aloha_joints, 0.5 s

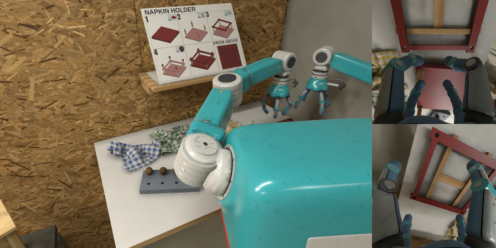R joints 85 55 -57 80 92 -105 -47, 537 -268 159, 0 1 -100, -2 100 1, 126, tips 0 -72 123, 71 0 123, 0 71 123, -71 0 123. L joints 107 4 -66 45 -85 99 -48, 489 -87 161, -1 0 -100, -36 -93 0, 50, tips 0 31 123, 31 0 123, 0 -32 123, -32 0 123. Torso joints 375. Base. Camera -369 307 603, 87 -2 -49, -4 -100 -4
[1.873, 0.070, -1.159, 0.778, -1.491, 1.735, -0.837, 0.39, 0.000, 0.031, 0.123, 0.031, 0.000, 0.123, 0.000, -0.032, 0.123, -0.032, 0.000, 0.123, 1.486, 0.955, -1.000, 1.402, 1.611, -1.828, -0.818, 1.00, 0.000, -0.072, 0.123, 0.071, 0.000, 0.123, 0.000, 0.071, 0.123, -0.071, 0.000, 0.123, 0.375, 0.000, 0.000, 0.000]

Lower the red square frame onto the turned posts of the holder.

[1.840, 0.074, -1.178, 0.820, -1.500, 1.706, -0.812, 0.39, 0.000, 0.031, 0.123, 0.031, 0.000, 0.123, 0.000, -0.033, 0.122, -0.032, 0.000, 0.123, 1.492, 0.963, -1.073, 1.388, 1.628, -1.766, -1.063, 0.73, 0.000, -0.054, 0.123, 0.049, 0.000, 0.123, 0.000, 0.049, 0.123, -0.049, 0.000, 0.123, 0.376, 0.000, 0.000, 0.000]
